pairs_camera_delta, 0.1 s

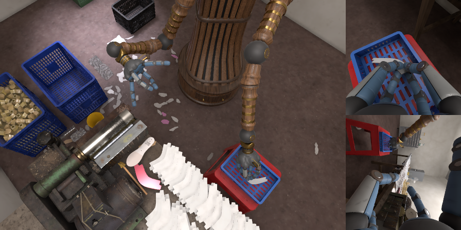R -104 -142 1130, 71 70 -8, -32 23 -92, 40, tips 0 -30 179, 145 0 158, 0 30 179, -146 0 157. L 436 355 1276, 17 88 43, -54 45 -71, 5, tips 0 12 179, 13 0 179, 0 -13 179, -13 0 179. Camera 1846, 0 -37 -93

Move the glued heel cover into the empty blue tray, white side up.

R: position x=+0 y=+0 z=+0 grip=+1 thumb thumb_x=+0 thumb_y=+0 thumb_z=+0 index index_x=+0 index_y=+0 index_z=+0 middle middle_x=+0 middle_y=+0 middle_z=+0 ring ring_x=+0 ring_y=+0 ring_z=+0 | L: position x=-1 y=-1 z=+9 rotation rx=-0.1 ry=+0.0 rz=+0.1 grip=-5 thumb thumb_x=+0 thumb_y=-2 thumb_z=-1 index index_x=-2 index_y=-1 index_z=-1 middle middle_x=+2 middle_y=+2 middle_z=-1 ring ring_x=+2 ring_y=+1 ring_z=-1
